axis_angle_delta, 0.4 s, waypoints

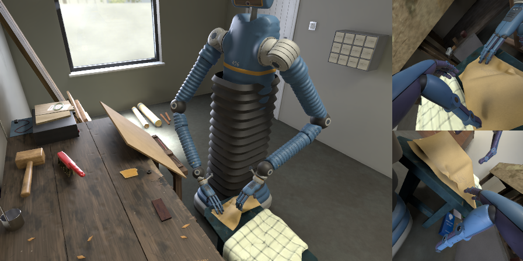R 331 132 325, -2 23 -97, 9 97 23, 116, tips 16 -20 141, 26 153 119, 4 172 118, -16 157 118. L 247 341 475, 1 0 -100, -100 0 -1, 116, tips 16 30 137, 23 -108 142, 6 -106 142, -10 -108 137. Camera 1142 1066 1569, -51 -71 -48, -81 58 1

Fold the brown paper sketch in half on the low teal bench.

right position: 0.0 0.0 -0.1; rotation: -0.96 0.26 -0.12 0.3; thumb: 0.0 0.0 0.0; index: 0.0 -0.1 0.1; middle: 0.0 0.0 0.0; ring: 0.0 -0.2 0.1
left position: -0.3 0.3 0.1; gripper: 9.5; thumb: -0.1 -1.2 0.4; index: 0.0 1.7 0.1; middle: 0.0 1.8 0.1; ring: 0.0 1.8 0.0
